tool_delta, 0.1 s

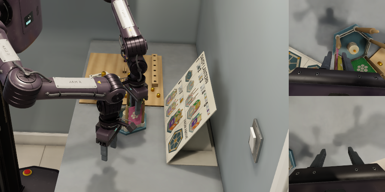R -81 1028 1146, -1 100 0, -37 0 -93, 64. L 7 1016 1386, 0 100 0, -49 0 87, 28. Base. Camera 1123, 2 57 82, 100 -4 0

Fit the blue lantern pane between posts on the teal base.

R500500500 L494510458500500495500 B500500500
